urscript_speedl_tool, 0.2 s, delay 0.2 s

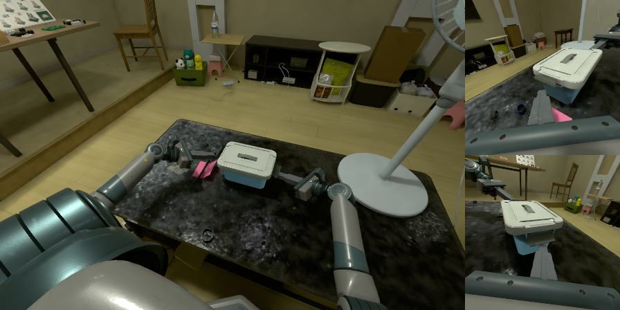R 212 662 546, -59 43 69, 76 0 65, 0. L -99 644 653, 82 42 39, 42 0 -91, 0. Base. Head 35 44. Camera 744, 0 70 71, 100 0 0

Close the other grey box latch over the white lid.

speedl(in_tool([0.049, -0.008, -0.004, 0.00, 0.00, 0.00]), a=5) # right
rq_move(255) # right
speedl(in_tool([0.044, 0.017, -0.002, 0.00, 0.00, 0.00]), a=5) # left
rq_move(254) # left
set_base([0.000, 0.000, 0.00])
set_head([0.00, 0.00])
